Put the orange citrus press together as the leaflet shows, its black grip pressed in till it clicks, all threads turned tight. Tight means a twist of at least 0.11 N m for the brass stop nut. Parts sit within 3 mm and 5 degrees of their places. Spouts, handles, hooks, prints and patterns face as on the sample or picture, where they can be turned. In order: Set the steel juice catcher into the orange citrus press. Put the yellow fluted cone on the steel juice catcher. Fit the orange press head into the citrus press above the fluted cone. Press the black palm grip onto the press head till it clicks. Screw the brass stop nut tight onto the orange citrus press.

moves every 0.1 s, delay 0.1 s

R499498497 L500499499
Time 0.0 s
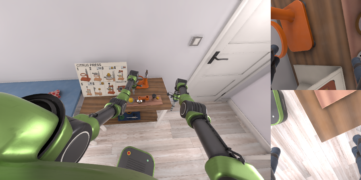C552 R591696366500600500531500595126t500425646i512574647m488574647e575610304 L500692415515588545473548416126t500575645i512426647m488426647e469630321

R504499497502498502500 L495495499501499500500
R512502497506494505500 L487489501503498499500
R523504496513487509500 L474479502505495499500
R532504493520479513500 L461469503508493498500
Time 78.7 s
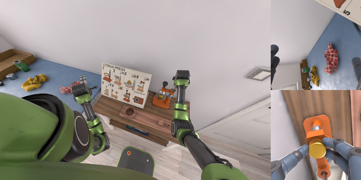C552 R587658382500600500452500412022t500481645i512520647m488520647e565633286 L397639379462534586514594469126t500575645i512426647m488426647e445654272

R500499499501519500500t500518492i500483494m500484494
R500499499501518500500t500520491i500482493m500482493
R500499499500495500500
hold
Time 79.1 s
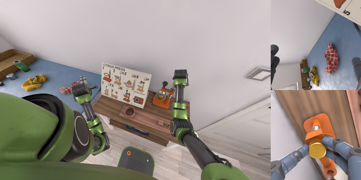C552 R587658382500600500436500423022t500481645i512519647m488521647e564632288 L397639379462534586514594469126t500575645i512426647m488426647e445654272

hold
hold
hold
Rt500510496i500491497m500491497
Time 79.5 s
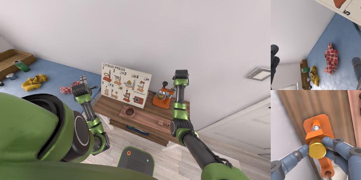C552 R587658382500600500444500417022t500481645i512519647m488520646e564633287 L397639379462534586514594469126t500575645i512426647m488426647e445654272

Rt500501500i500499500m500500501
Rt500499500i500501500m500502500
Rt500497500i500503500m500503500
Rt500497500i500503500m500503500
Rt500492500i500509500m500508500
Rt500489500i500513499m500510499
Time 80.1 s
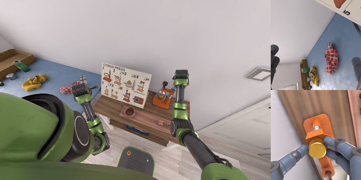C552 R587658382500600500444500417031t500476645i512524647m488525647e564633287 L397639379462534586514594469126t500575645i512426647m488426647e445654272

Rt500490500i500511499m500508499
Ri500505500m500505500
Ri500501500
R501496498
R501489497
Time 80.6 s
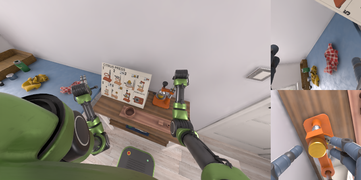C552 R587658382500600500444500417050t500467645i512533647m488533647e564633287 L397639379462534586514594469126t500575645i512426647m488426647e445654272

R503478493500501500500
R506466487500503500500
R512459477500506500500
R517457467500510500500
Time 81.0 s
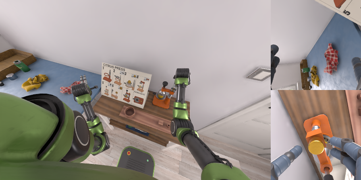C552 R588651380500600500442500418050t500466645i512533646m488533647e565632287 L397639379462534586514594469126t500575645i512426647m488426647e445654272

R521460459500513500500
R522464456500514500500
R520469459499513500500
R517475466499510500500
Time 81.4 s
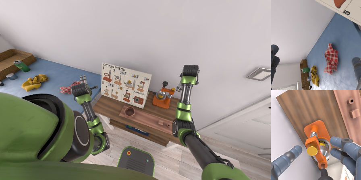C552 R593640370500600501433501425050t500466645i512533646m488533647e567633286 L397639379462534586514594469126t500575645i512426647m488426647e445654272

R512482476499507500500
hold
hold
hold
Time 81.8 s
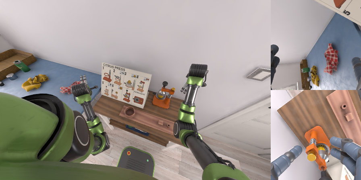C552 R597633361500600500427500432050t500466645i512533646m488533647e569634285 L397639379462534586514594469126t500575645i512426647m488426647e445654272

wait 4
R500499497
hold
hold
hold
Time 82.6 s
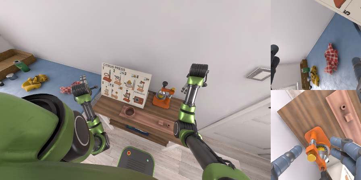C552 R597633360500600500427500432050t500466645i512533646m488533647e569634285 L397639379462534586514594469126t500575645i512426647m488426647e445654272

hold
hold
hold
hold
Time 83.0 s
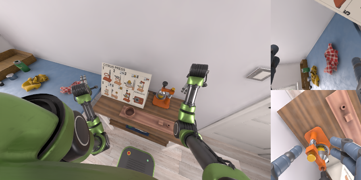C552 R597633360500600500427500432050t500466645i512533646m488533647e569634285 L397639379462534586514594469126t500575645i512426647m488426647e445654272

hold
hold
hold
hold
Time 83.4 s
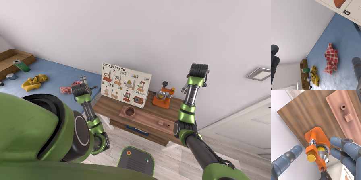C552 R597633360500600500427500432050t500466645i512533646m488533647e569634285 L397639379462534586514594469126t500575645i512426647m488426647e445654272

done
